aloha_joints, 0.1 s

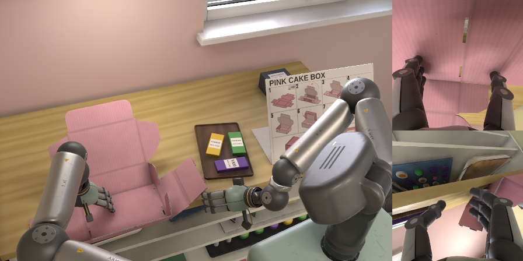R joints 110 27 -131 135 -27 -57 75, 506 -20 894, 72 38 -59, -25 92 29, 47, tips 0 -33 145, 23 32 147, 0 31 147, -23 31 146. L joints 101 49 -107 82 -70 4 27, 646 347 880, 22 -6 -97, 12 99 -4, 126, tips 0 76 145, 23 -74 146, 0 -74 146, -23 -74 146. Torso joints 659. Base. Camera -191 449 1920, 65 -37 -67, -47 -88 3
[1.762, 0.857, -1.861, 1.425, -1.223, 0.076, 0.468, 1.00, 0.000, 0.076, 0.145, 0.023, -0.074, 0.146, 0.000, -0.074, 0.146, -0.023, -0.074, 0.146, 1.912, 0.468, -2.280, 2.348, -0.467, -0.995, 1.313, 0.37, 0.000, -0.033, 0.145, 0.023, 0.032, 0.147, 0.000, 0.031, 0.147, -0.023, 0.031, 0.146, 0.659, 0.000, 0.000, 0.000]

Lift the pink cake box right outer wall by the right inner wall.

[1.747, 0.858, -1.870, 1.430, -1.209, 0.061, 0.463, 0.93, 0.000, 0.070, 0.147, 0.023, -0.059, 0.151, 0.000, -0.074, 0.147, -0.023, -0.074, 0.147, 1.902, 0.615, -2.194, 2.330, -0.322, -0.777, 1.104, 0.37, 0.000, -0.033, 0.145, 0.023, 0.033, 0.146, 0.000, 0.032, 0.147, -0.023, 0.032, 0.146, 0.659, 0.000, 0.000, 0.000]
